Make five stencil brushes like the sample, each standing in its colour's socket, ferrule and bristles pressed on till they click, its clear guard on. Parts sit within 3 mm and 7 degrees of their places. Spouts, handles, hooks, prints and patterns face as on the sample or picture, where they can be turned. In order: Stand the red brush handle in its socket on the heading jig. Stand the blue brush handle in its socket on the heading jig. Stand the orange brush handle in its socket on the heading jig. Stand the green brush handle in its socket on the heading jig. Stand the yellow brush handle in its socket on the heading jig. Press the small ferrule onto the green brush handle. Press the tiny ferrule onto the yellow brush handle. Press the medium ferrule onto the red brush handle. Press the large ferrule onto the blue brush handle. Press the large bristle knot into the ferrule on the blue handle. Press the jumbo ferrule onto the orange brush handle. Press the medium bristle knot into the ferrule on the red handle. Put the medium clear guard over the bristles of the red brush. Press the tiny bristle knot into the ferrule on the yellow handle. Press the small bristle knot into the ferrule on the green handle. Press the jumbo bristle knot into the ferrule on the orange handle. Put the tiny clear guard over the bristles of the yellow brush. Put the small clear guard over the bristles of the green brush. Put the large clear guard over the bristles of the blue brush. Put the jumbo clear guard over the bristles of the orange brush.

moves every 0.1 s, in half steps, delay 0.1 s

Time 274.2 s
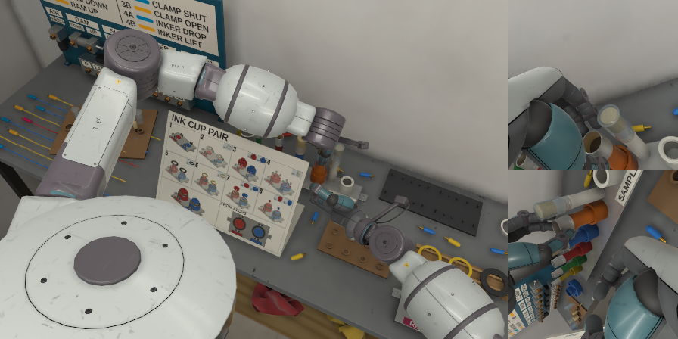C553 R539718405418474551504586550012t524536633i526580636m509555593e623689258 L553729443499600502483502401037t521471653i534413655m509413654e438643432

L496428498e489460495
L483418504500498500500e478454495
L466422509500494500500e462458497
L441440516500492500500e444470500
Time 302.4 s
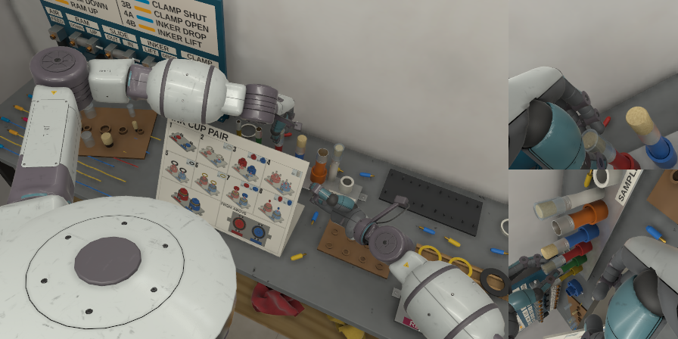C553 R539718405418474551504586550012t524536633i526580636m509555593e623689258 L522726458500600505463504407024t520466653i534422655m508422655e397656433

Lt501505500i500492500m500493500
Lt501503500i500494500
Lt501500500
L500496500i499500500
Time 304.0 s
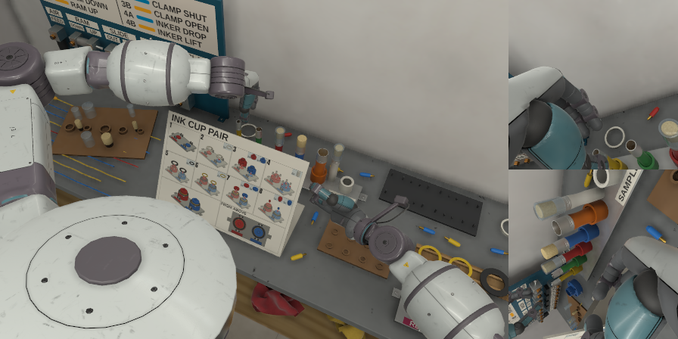C553 R539718405418474551504586550012t524536633i526580636m509555593e623688258 L493711466500600504487504401033t521469653i533416655m509415655e374650426

L388528529498474499500e427520467
L389520531500472500500e428514465
L390524530499472502500e432512465
L389530527497474501500e438518463
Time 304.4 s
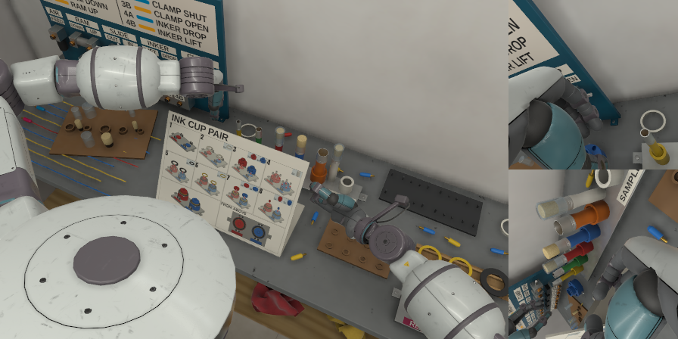C553 R538719404418474551504587550012t524536633i526580636m509555593e623689258 L469717471499600502507502400033t521469653i533416655m509415655e358654419

L392518530500474500500e436512460
L388524529497474501500e441512460
L388528529497474501500e445516462
L389520531500472500500e444512457
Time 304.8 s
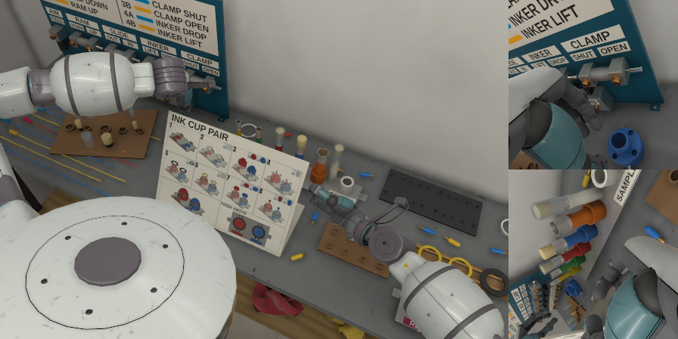C553 R539718405418474551504586550012t524536633i526580636m509555593e623689258 L443722478500600501527501404033t521469653i533416655m509415655e345656410

L388526529499472502500e448516459
L390518530500474500500e452506458
L391528528497474501500
L394524529500474500500
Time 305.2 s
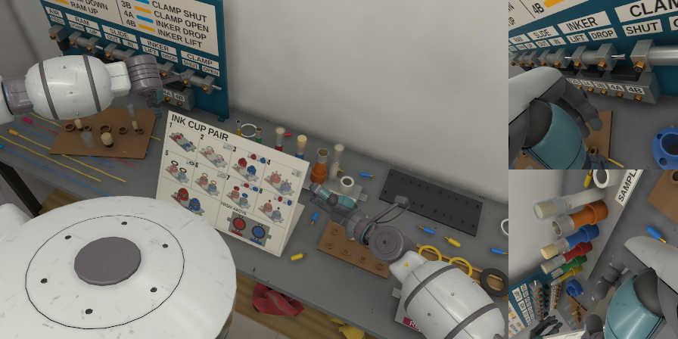C553 R539718405418474551504586550012t524536633i526580636m509555593e623689258 L423726483500600500544500410033t521469653i533416655m509415655e335659401

L405534525500476500500
L417548522500480500500
L441562516499486502500
L464570509499492502500
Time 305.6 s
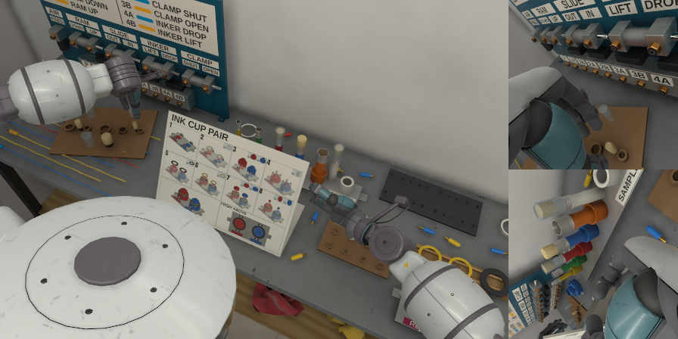C553 R539718405418474551504586550012t524536633i526580636m509555593e623689258 L406735488500600499556499417033t521469653i533416655m509415655e330661396

L485562505
L497544501
L502522501
hold
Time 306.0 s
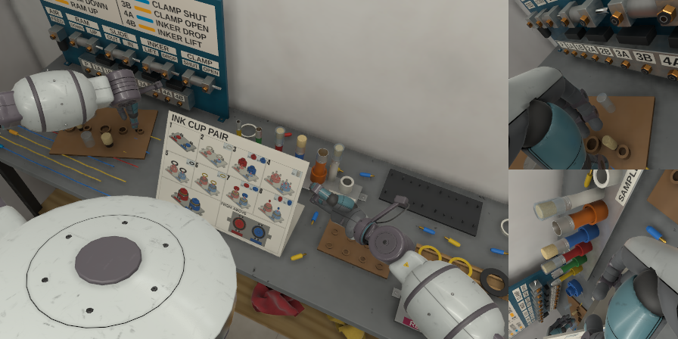C553 R539718405418474551504586550012t524536633i526580636m509555593e623689258 L404745488499600499557500418033t521469653i533416655m509415655e331663397

hold
hold
L501504507t500498500i500502500m500502500
L503510514t500495500i500505500m500505500
L505518515t500495500i500505500m500505500
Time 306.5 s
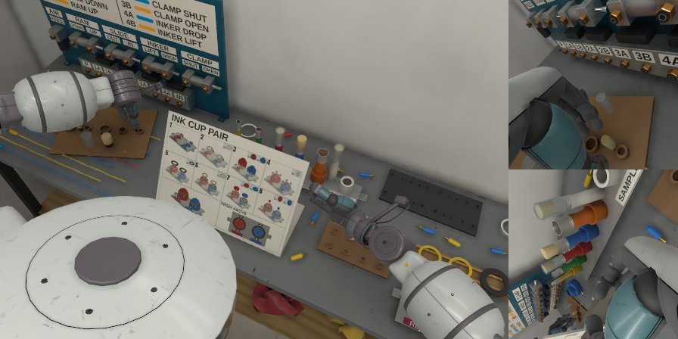C553 R539718405418474551504586550012t524536633i526580636m509555593e623689258 L404746489500600499557500418031t521468653i533417655m509416655e332663398

L503526512t500495500i500504500m500505500
L503530508t500498500m500501500
L501530503t501495499i500504499m500503499e511498511
L501520498t500501500i500501500m500501500
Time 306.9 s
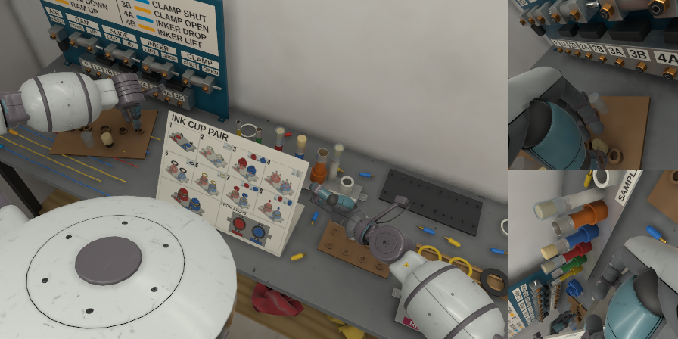C553 R539718405418474551504586550012t524536633i526580636m509555593e623689258 L405752491499600499557500418020t521462653i533423655m509421654e334663400

Lt500500501
Lt500501500
Li500499500
Lt500497500i500502500m500502500
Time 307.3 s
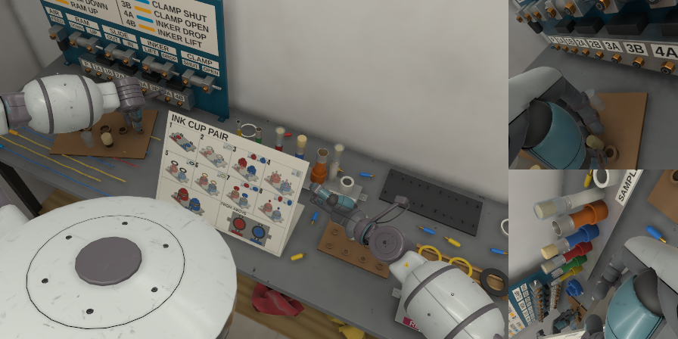C553 R539718405418474551504586550012t524536633i526580636m509555593e623689258 L405753491499600499557500418018t522462653i533423655m509423655e334663401

Lt500496500i500505500m500505500
Lt500496500i500505500m500505500
Lt500495500i500506500m500506500
Li500506500m500506500
Lt500496500i500506500m500506500
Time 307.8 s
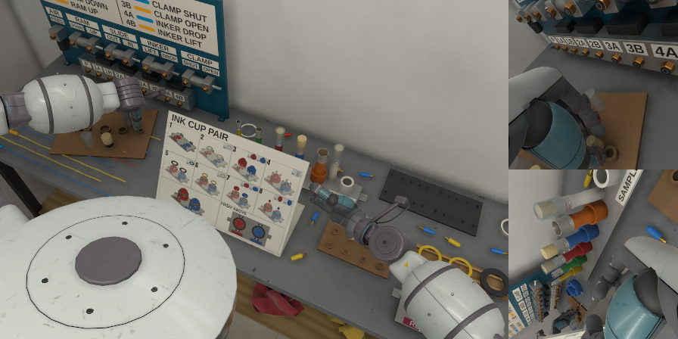C553 R539718405418474551504586550012t524536633i526580636m509555593e623689258 L405753491499600499557500418007t522457654i534429655m509429655e334663401

Lt500498499i500502499m500501499
L500502500t500494498i500502499m499502498
Lt501490497i499503498m499503498
Lt501490497i499504498m499504498
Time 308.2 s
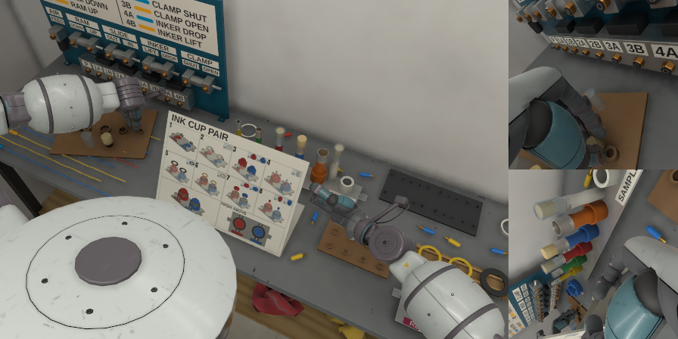C553 R539718405418474551504586550012t524536633i526580636m509555593e623689258 L405753491499600499557500418006t522456653i534431655m509430655e334663401

L500498500t501490497i499505498m500505498
L500484500
L500464500t500494499i499503499m500504499
L500440500
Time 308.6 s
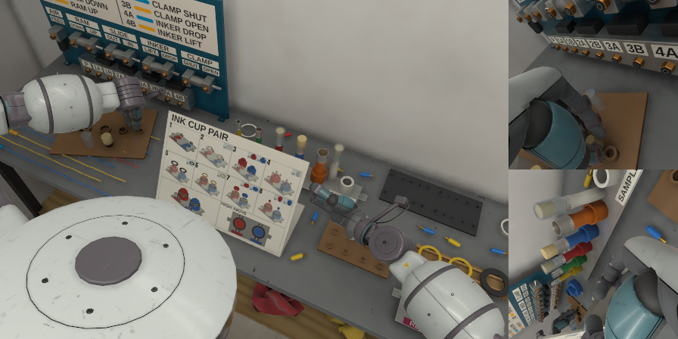C553 R539718405418474551504586550012t524536633i526580636m509555593e623689258 L405751491500600499557500418004t522455653i534431654m509430655e334662400

L501422498
L512410498500504500500
L524410495500510500500t500493498i499504499m500504498
L546424489500518500500t500492498
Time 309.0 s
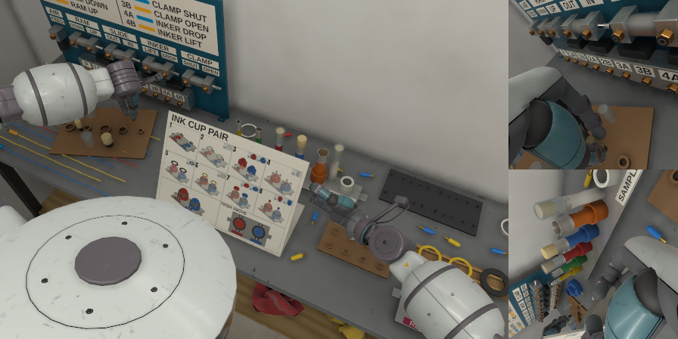C553 R539718405418474551504586550012t524536633i526580636m509555593e623689258 L406734491500600500555500417005t522456653i534431655m509430655e331661398

L565440484500526500500t500491497
L583456483500534500500m499505498
L590464482500536500500i499505498e521486522
L594468479500538500500
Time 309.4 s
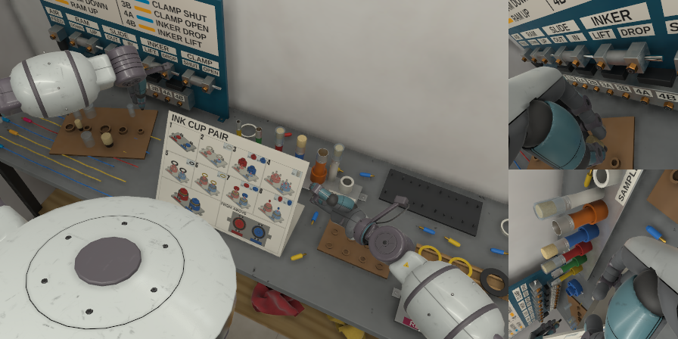C553 R539718405418474551504586550012t524536633i526580636m509555593e623689258 L423722487499600500535500406004t522455653i534431655m509430655e334659401

L594468479500538500500
L594470477498538499500
L594468479498538499500
L594468479500540500500e530484526
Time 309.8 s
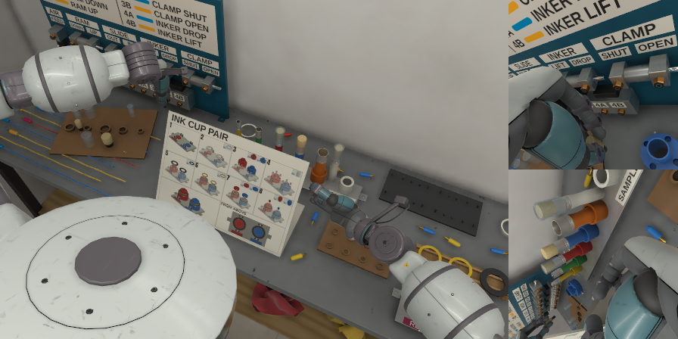C553 R539718405418474551504586550012t524536633i526580636m509555593e623689258 L440716483499600500511500401004t522455653i534431654m508431655e340657406

L594468479501540498500e531482524
L594468479499538497500e538484529
L594468479498538499500e540488530
L594472479500538500500e541490530
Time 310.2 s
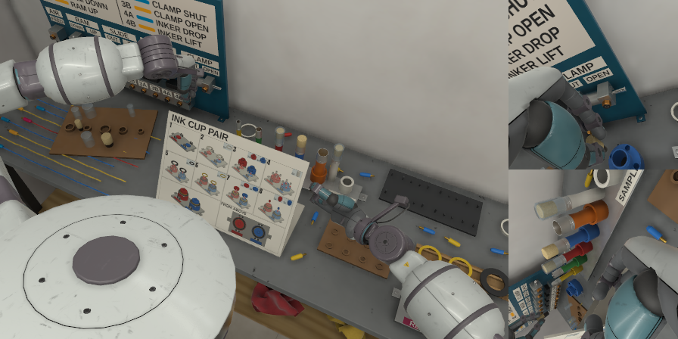C553 R539718405418474551504586550012t524536633i526580636m509555593e623689258 L459710479499600500483499401004t522455653i534431654m508431655e348653412

L595462479501538498500e545480528
L587472478498536499500
L579474481499534497500
L565510484498528499500
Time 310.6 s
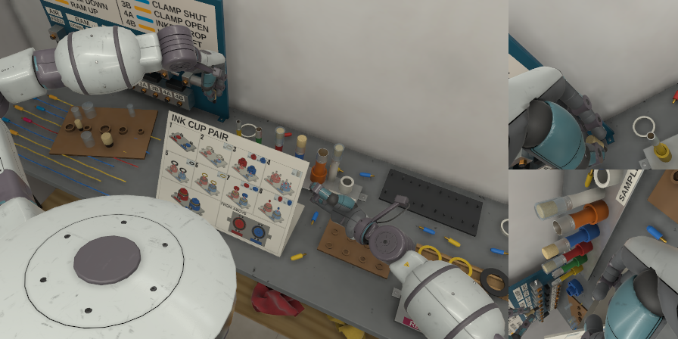C553 R539718404418474551504587550012t524536633i526580636m509555593e623688258 L480702474499600500455499411004t522455653i534431654m508431655e358650418

L555526488501522498500
L535550495501514498500e515512511
L514564497e507514505
L503558499e497518501
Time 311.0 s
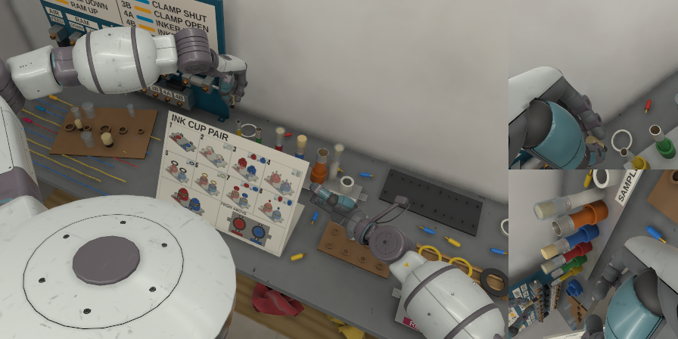C553 R539719405418474551504587550012t524536633i526580636m509555593e623689258 L488710472499600500445499417004t522455653i534431654m508431655e362653421

L500538500e500508500
L498528499e500506500
hold
L500500500
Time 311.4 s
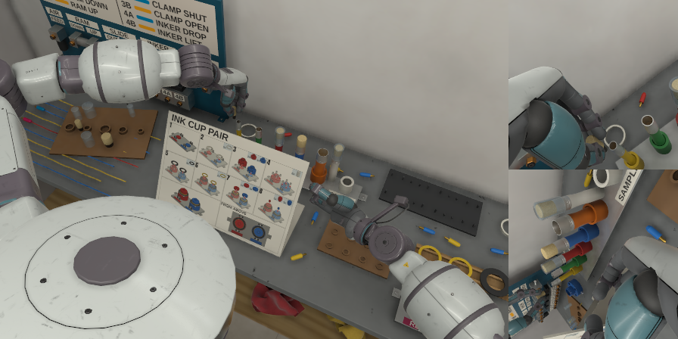C553 R539718405418474551504586550012t524536633i526580636m509555593e623688258 L488717472499600500445500416004t522455653i534431654m508431655e362654421

hold
hold
hold
L506504500502500501500
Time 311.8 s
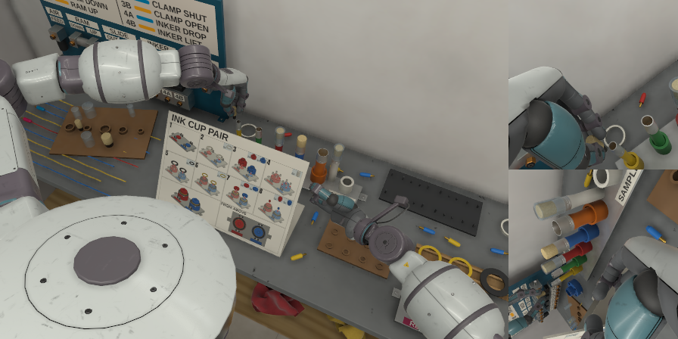C553 R539718405418474551504586550012t524536633i526580636m509555593e623689258 L488717472499600500445500416004t522455653i534431654m508431655e362654421

L513510499
L516512498504500502500
L514510497
L507510499
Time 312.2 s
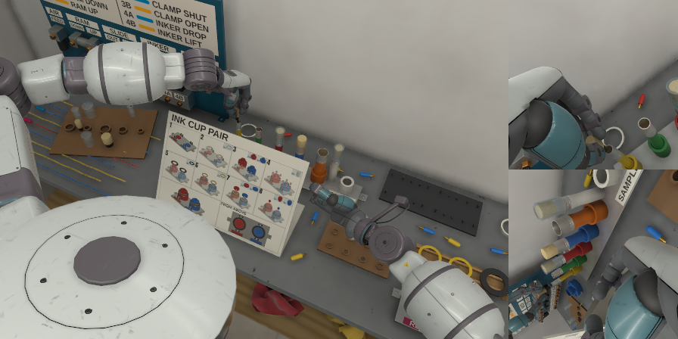C553 R539718405418474551504586550012t524536633i526580636m509555593e623689258 L491719472499600502445501416004t522455653i534431654m508431655e365654422

L503512499
L500516500
L500518500
hold
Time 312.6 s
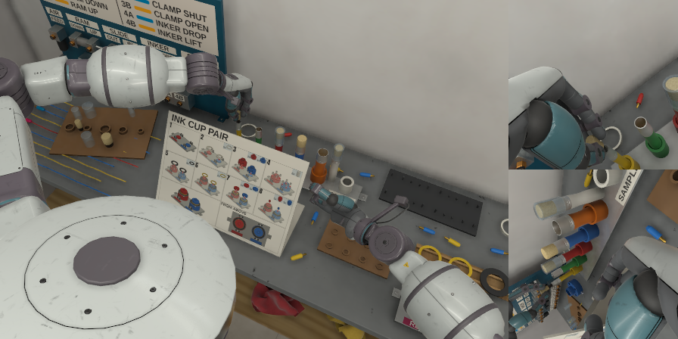C553 R539718405418474551504586550012t524536633i526580636m509555593e623689258 L491722472499600502445501416004t522455653i534431654m508431655e365655422

L500504500
hold
hold
L500510500t500489497m500506497
L500522500t501483494i498508497m500509495
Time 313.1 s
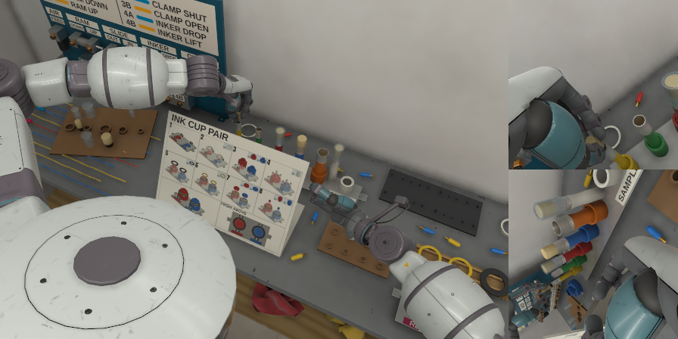C553 R539718405418474551504586550012t524536633i526580636m509555593e623689258 L491724472499600502445501416004t522455653i534431654m509431655e365656423

L500534500499500502500t501481493i498509497m500510495
L500538500t501481493
L498538499t502481494i498510497m499509496
L497534501
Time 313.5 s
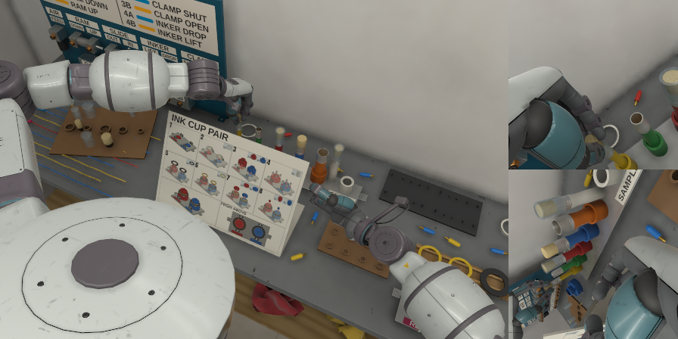C553 R538718404418474551504586550012t524536633i526580636m509555593e623689258 L492725472499600503445502416002t522454652i534432654m509431653e366657423

L498518504
L498504504e502492501
L499496502
L500490500
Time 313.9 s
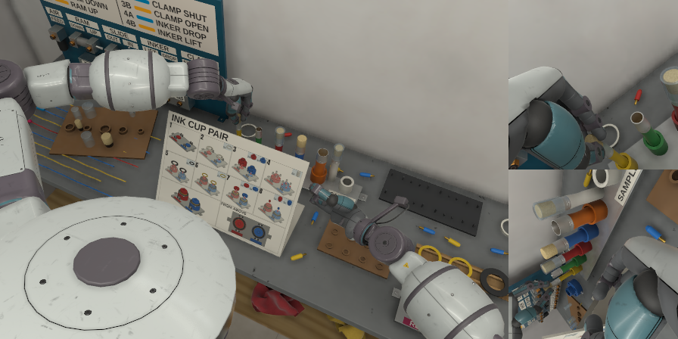C553 R539718405418474551504587550012t524536633i526580636m509555593e623689258 L491725472498600502445500416002t522454653i534432655m509431654e366656423

L499488497
hold
L500498500
hold
